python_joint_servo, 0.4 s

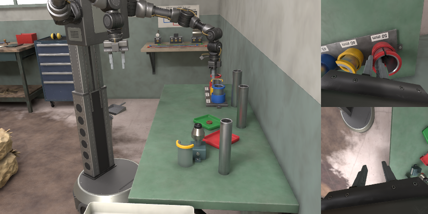R joints 118 36 -123 123 -65 11 -138, 449 -262 330, 0 0 -100, 76 65 0, 42. L joints 75 44 -103 54 -64 4 108, 564 507 104, 1 1 -100, -10 99 1, 11. Torso joints 934. Base. Camera 1444 -1229 646, -57 74 -36, 80 60 -4
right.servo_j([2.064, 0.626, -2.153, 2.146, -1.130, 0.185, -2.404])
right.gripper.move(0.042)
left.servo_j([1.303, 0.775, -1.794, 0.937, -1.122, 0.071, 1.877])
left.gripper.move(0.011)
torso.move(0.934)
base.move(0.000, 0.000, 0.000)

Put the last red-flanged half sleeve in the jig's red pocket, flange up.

right.servo_j([2.063, 0.622, -2.152, 2.140, -1.131, 0.189, -2.405])
left.servo_j([1.294, 0.764, -1.797, 0.906, -1.116, 0.094, 1.861])
left.gripper.move(0.023)
